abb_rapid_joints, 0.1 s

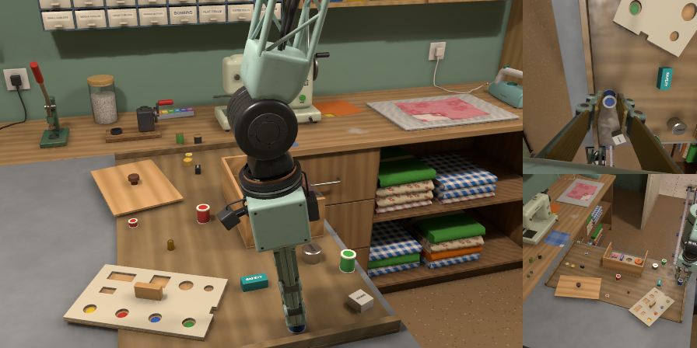R joints 9 44 122 -6 23 6, 608 -108 63, -16 -2 -99, -16 -99 4, 30. Torso joints 238. Camera 826 510 622, -23 -87 -44, -97 26 0
MoveAbsJ [9.1,44.1,121.9,-6.1,23.3,5.9], vmax, fine, tool0;
g_MoveTo 29.9;
Set_torso [238.3];

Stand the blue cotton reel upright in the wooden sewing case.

MoveAbsJ [10.3,41.3,121.6,-6.0,26.3,4.3], vmax, fine, tool0;
g_MoveTo 26.2;
